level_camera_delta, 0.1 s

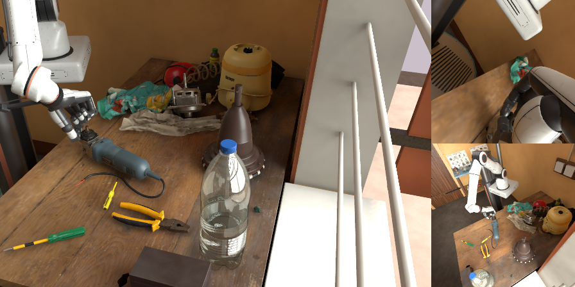R -396 688 1028, 27 96 3, -7 -1 100, 0, tips 25 56 154, 26 78 156, 9 61 101, -14 57 90, -30 56 81. Base. Camera 1511, 2 56 83, 100 -3 0

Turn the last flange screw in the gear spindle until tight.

R500500499500536499500t501505498i501495497m500500495r500500496l501500498 B500500500
